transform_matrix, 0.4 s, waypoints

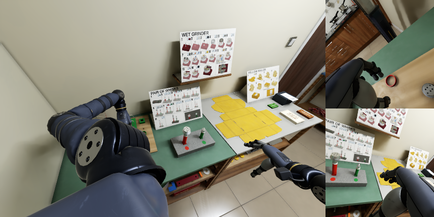R 522 111 279, -8 36 -93, 62 75 23, 96, tips 15 -12 123, 21 106 124, 4 106 125, -13 107 122, -28 104 102. L 111 601 158, 1 -1 -100, 17 99 0, 46, tips 15 -16 124, 23 -77 125, 6 -78 125, -10 -40 66, -22 -39 60. Base. Head 61 42. Camera 90 74 770, 36 65 -67, 88 -48 0
right matrix: -0.777 0.625 -0.077 0.522 0.564 0.745 0.355 0.111 0.279 0.233 -0.932 0.279; gripper: 0.096; thumb: 0.015 -0.012 0.123; index: 0.021 0.106 0.124; middle: 0.004 0.106 0.125; ring: -0.013 0.107 0.122; little: -0.028 0.104 0.102
left matrix: -0.985 0.170 0.011 0.111 0.169 0.986 -0.006 0.601 -0.012 -0.004 -1.000 0.158; gripper: 0.046; thumb: 0.015 -0.016 0.124; index: 0.023 -0.077 0.125; middle: 0.006 -0.078 0.125; ring: -0.010 -0.040 0.066; little: -0.022 -0.039 0.060
base: 0.000 0.000 0.000
head: 1.069 0.729

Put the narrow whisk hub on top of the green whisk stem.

right matrix: -0.777 0.625 -0.076 0.522 0.564 0.745 0.355 0.111 0.279 0.233 -0.932 0.279
left matrix: -0.990 0.144 0.001 0.039 0.144 0.990 -0.004 0.642 -0.002 -0.003 -1.000 0.106; gripper: 0.047
